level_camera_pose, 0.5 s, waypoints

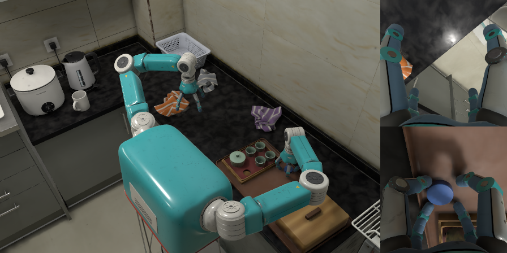R 355 1240 995, 0 100 0, -97 0 25, 49, tips 0 -31 123, 32 0 123, 0 31 123, -31 0 123. L -69 1017 1233, 0 100 1, 59 1 -81, 126, tips 0 73 123, 73 0 123, 0 -73 123, -73 0 123. Base. Camera 1259, -5 69 72, 100 7 0
R589810499500600500403500525049t500500500i500500500m500500500r500500500 L483754558500600501559501419126t500500500i500500500m500500500r500500500 B500500500

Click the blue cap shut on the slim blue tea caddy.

R589810499500600500403500525031t500508500i492500500m500489500r510500500
